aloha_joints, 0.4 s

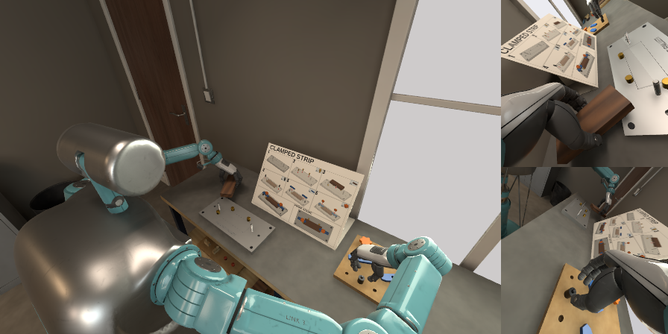R joints 52 69 -36 67 109 -85 -80, 473 -491 72, 0 0 -100, 37 93 0, 30, tips 15 24 124, 24 69 126, 6 70 126. L joints 80 36 -71 74 93 -61 -35, 601 156 69, 0 1 -100, -41 91 1, 50, tips 16 -12 125, 24 -77 126, 7 -77 126. Torso joints 257. Base. Camera -19 -474 760, 64 52 -56, 58 -81 -7
[1.400, 0.624, -1.241, 1.295, 1.619, -1.072, -0.616, 0.53, 0.016, -0.012, 0.125, 0.024, -0.077, 0.126, 0.007, -0.077, 0.126, 0.910, 1.210, -0.620, 1.166, 1.907, -1.481, -1.396, 0.31, 0.015, 0.024, 0.124, 0.024, 0.069, 0.126, 0.006, 0.070, 0.126, 0.257, 0.000, 0.000, 0.000]

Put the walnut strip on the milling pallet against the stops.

[1.422, 0.649, -1.319, 1.622, 1.252, -0.994, 0.112, 0.37, 0.017, -0.033, 0.121, 0.023, -0.066, 0.124, 0.006, -0.066, 0.123, 0.910, 1.210, -0.621, 1.166, 1.906, -1.481, -1.396, 0.31, 0.015, 0.024, 0.124, 0.024, 0.069, 0.125, 0.006, 0.070, 0.126, 0.257, 0.000, 0.000, 0.000]
